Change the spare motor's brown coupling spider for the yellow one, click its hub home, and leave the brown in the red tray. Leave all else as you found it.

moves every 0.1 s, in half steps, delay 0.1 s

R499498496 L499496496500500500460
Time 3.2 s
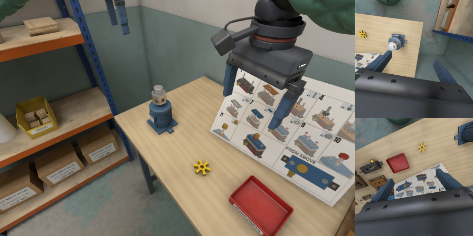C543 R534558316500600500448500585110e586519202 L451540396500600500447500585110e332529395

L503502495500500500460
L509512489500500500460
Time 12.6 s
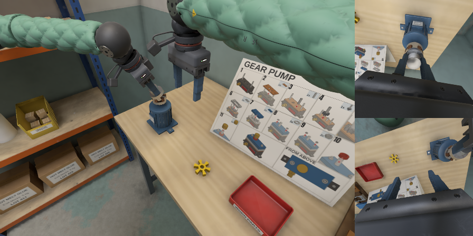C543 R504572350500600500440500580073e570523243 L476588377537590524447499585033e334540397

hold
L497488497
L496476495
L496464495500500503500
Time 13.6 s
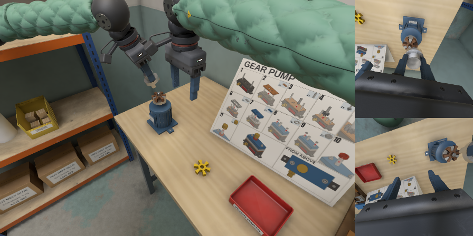C543 R500573355500600500439500579073e565524250 L470575384526595517447499585033e332539396

R442522562500496500500 L442496589488500520500
R441524563502496499500 L440498590488500520500
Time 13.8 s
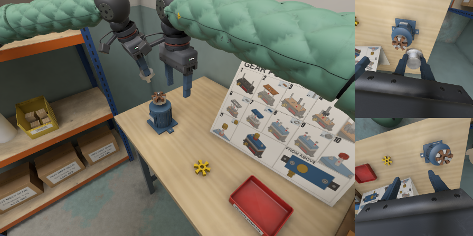C543 R494576362500600499438500578073e560526257 L464575393519597512448500585033e329542394

R442524562503496500500 L443496590488500520500
R450520553 L446496582490498519500
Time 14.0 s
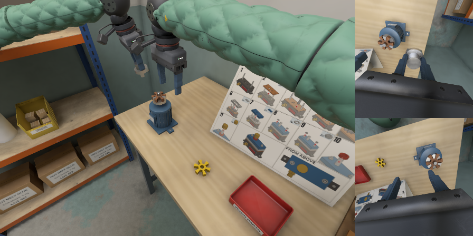C543 R487579369500600500437501578073e554527264 L458575403512599507448500585033e327543393

R459518545500498500500 L453494574491500518500
R471512530 L466496553493500514500
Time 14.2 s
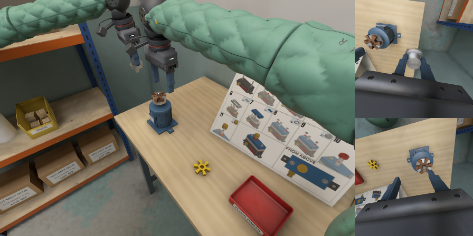C543 R482581375500600500436500577073e549529269 L452575413505600503447500585033e326543393

R482506516 L479496531496500508500
R493500504503500500500 L491494511
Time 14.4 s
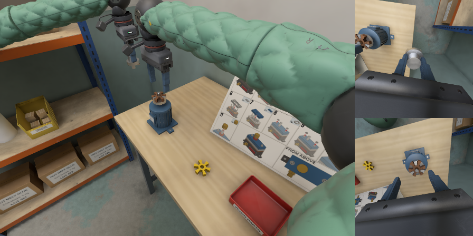C543 R479583378500600499436501577073e547529271 L448575418501600500448501585033e326543393

hold
R500496497
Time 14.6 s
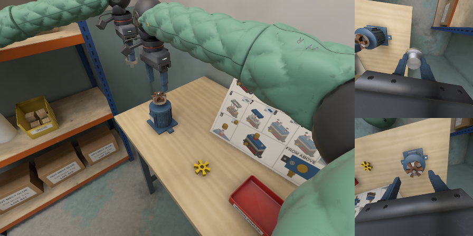C543 R478583379500600500436500577073e547529272 L447575419500600500448500585033e326543393

hold
hold
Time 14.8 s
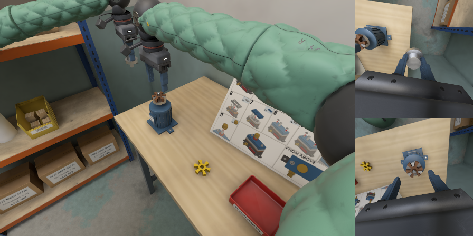C543 R479583379500600500436500577073e547529272 L448575419500600500448500585033e326543393

L499496498
R498496494
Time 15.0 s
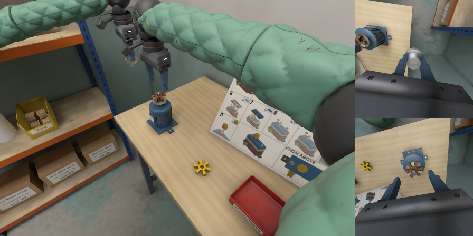C543 R478583379500600500436500577073e547529272 L447575419500600500448500585033e326543393

R498494494
hold
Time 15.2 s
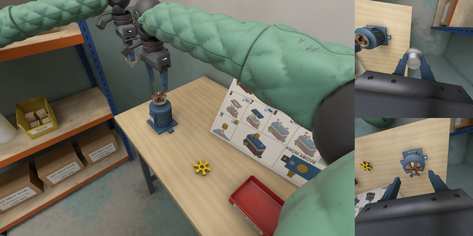C543 R478583379500600500436500577073e547529271 L447575419500600500448500585033e326543393

hold
hold
